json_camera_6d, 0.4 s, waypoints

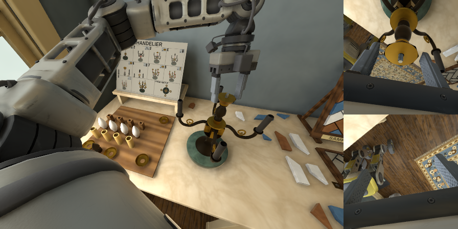R 439 151 -57, 0 72 69, 80 41 -43, 110. L 165 -54 346, 6 87 48, 97 -16 17, 69. Base. Head 36 44. Camera 511, 0 -72 -69
{"right": {"position": [0.439, 0.151, -0.057], "rotation": [0.596, -0.555, 0.580, 0.803, 0.412, -0.431], "gripper": 0.110}, "left": {"position": [0.165, -0.054, 0.346], "rotation": [-0.227, -0.458, 0.859, 0.972, -0.158, 0.172], "gripper": 0.069}, "base": [0.000, 0.000, 0.000], "head": [0.636, 0.762]}

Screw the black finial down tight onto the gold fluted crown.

{"right": {"position": [0.438, 0.151, -0.057], "rotation": [0.596, -0.555, 0.580, 0.803, 0.412, -0.431], "gripper": 0.110}, "left": {"position": [0.113, -0.083, 0.320], "rotation": [-0.324, -0.454, 0.830, 0.942, -0.231, 0.241], "gripper": 0.069}, "base": [0.000, 0.000, 0.000], "head": [0.636, 0.762]}
